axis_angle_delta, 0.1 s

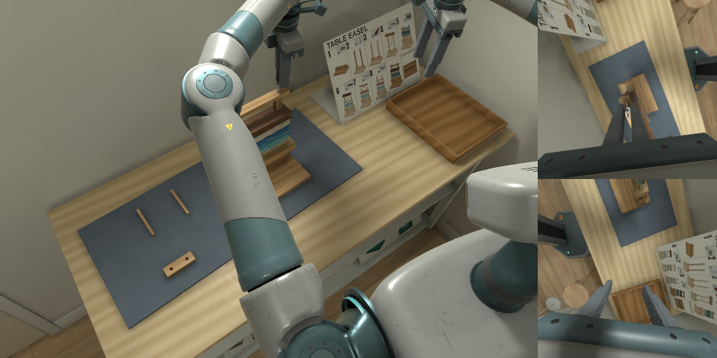R 633 -365 390, 0 0 -100, 97 -25 -1, 69. L 734 0 370, 1 -1 -100, -100 1 -1, 13. Base. Camera 11 326 1061, 53 -21 -82, -37 -93 -1

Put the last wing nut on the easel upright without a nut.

right position: 0.0 0.0 0.0
left position: 0.1 0.5 -0.3; rotation: -0.67 0.08 0.74 0.8; gripper: 0.0
base: 0.0 0.0 0.0
